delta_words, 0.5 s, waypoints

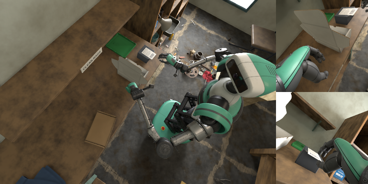R 332 1064 750, -66 61 43, -50 -79 35, 17, tips 15 31 124, 24 63 125, 6 63 125, -10 40 66, -22 39 60. L 106 995 403, 20 98 0, 44 -9 -89, 34, tips 15 -22 124, 23 -71 125, 6 -71 126, -10 -40 66, -21 -39 60. Base. Camera 1965, 12 92 37, 99 -13 0

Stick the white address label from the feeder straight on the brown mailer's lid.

R right 1 down 4 away 2 tipaway 2 tipleft 3 open 1t500500500i500500500m500500500r500500499l500500499 L right 0 open 1t500500500i500500500m500500500r500500500l501500499 B500500500
